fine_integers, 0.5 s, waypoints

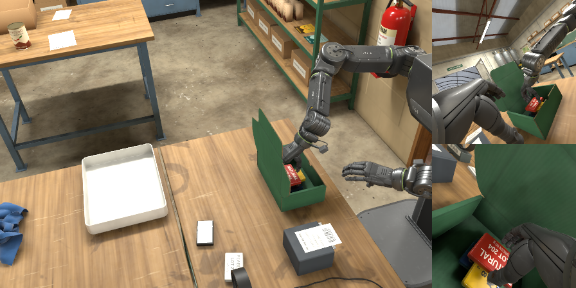R 626 -22 858, 0 0 -100, 100 0 0, 54, tips 13 4 104, 18 70 105, 3 71 105, -10 70 102, -23 67 92. L 495 185 983, 30 -54 -78, -70 43 -57, 74, tips 12 5 105, 18 -78 105, 4 -85 105, -10 -85 102, -23 -77 91. Base. Camera 1092 974 1915, -16 -75 -64, -96 27 -6
62644,-2160,85751,22166,22233,-29,5434,1258,358,10447,1775,7021,10524,324,7084,10534,-994,7043,10158,-2329,6656,9192,49509,18507,98329,-13049,26350,-10198,7436,1241,548,10462,1769,-7842,10520,356,-8454,10515,-1040,-8453,10169,-2326,-7703,9095,0,0,0

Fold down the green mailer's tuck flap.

60922,-1311,94323,20722,21700,3391,8060,1259,-1121,10352,1778,8840,10433,321,8950,10540,-998,8762,10168,-2336,8567,8704,49898,18276,102361,-18111,24669,-13468,3702,1247,-1405,10453,1765,-6159,10524,360,-6134,10504,-1038,-6152,10194,-2327,-6316,9192,19,5,0
